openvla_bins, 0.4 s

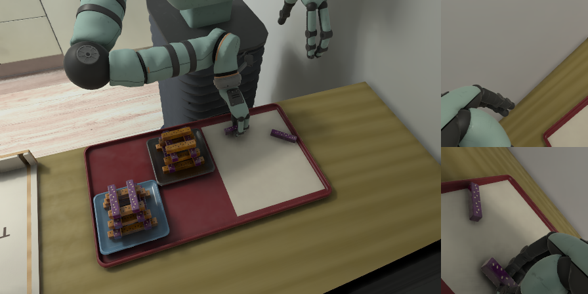R 42 -51 819, -5 59 80, 38 75 -53, 10, tips 13 28 104, 18 50 105, 4 51 105. L 130 -189 536, -5 59 80, -42 -74 52, 81, tips 13 10 103, 18 -89 104, 3 -89 105. Camera 1497, 5 -59 -80

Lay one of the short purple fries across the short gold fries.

116 114 95 129 109 101 0 128 128 128 128 128 128 128 128 128 128 128 128 128 128 128 255 128 128 128 128 128 128 128 128 128
